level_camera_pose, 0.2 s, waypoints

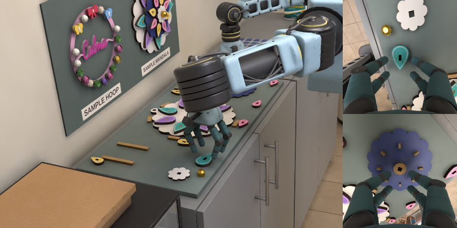R 148 689 1639, 2 100 -9, 99 0 15, 33, tips 19 -25 131, 19 25 131, -19 24 131, -19 -25 131. L 35 697 1212, 0 100 0, -80 0 61, 46, tips 18 31 131, 19 -31 131, -19 -31 131, -19 31 131. Base. Camera 747, -4 44 90, 100 9 0
R537672660502600491599500515033t500500500i500500500m500500500r500500500 L509674553500600500420500561046t500500500i500500500m500500500r500500500 B500500500

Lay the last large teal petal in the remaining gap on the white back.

R537672660502600491599500515034t500500501 L509675553500600500420500561045m500499500
